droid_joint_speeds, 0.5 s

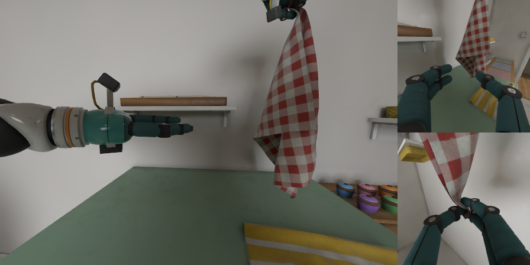R joints 140 43 -111 97 52 -102 20, 577 -181 1351, 76 -65 -3, 65 76 0, 0, tips 0 -3 144, 12 2 148, -12 0 146. L joints 53 75 -61 126 125 11 40, 467 78 1075, 57 -82 -5, -82 -57 -1, 43, tips 0 31 145, 12 -30 146, -12 -30 147. Torso joints 487. Base. Head 6 9. Camera 200 9 1104, 98 10 -15, 10 -100 0

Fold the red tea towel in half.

[0.00, 0.00, 0.00, 0.00, 0.00, 0.00, 0.00, 1.00, 0.000, 0.000, 0.000, 0.000, 0.000, 0.000, 0.000, 0.000, 0.000, 0.00, 0.00, 0.00, 0.00, 0.00, 0.00, 0.00, 0.66, 0.000, 0.000, 0.000, 0.000, 0.000, 0.000, 0.000, 0.000, 0.000, 0.000, 0.000, 0.000, 0.000, -0.05, 0.00]
